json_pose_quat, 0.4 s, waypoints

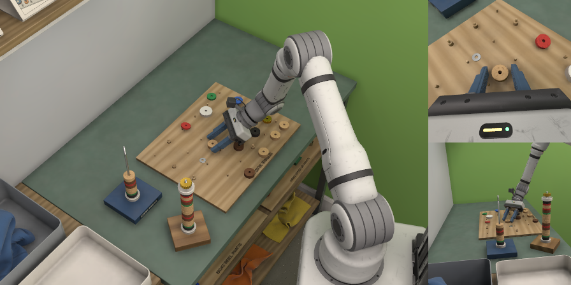R 471 -400 829, 69 32 -65, 42 -91 1, 43. Base. Camera 242 740 2175, 13 -64 -76, -98 -20 0
{"arm": {"position": [0.471, -0.400, 0.829], "rotation": [0.086, -0.886, -0.198, -0.411], "gripper": 0.043}, "base": [0.000, 0.000, 0.000]}

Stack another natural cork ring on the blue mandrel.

{"arm": {"position": [0.472, -0.400, 0.829], "gripper": 0.001}}
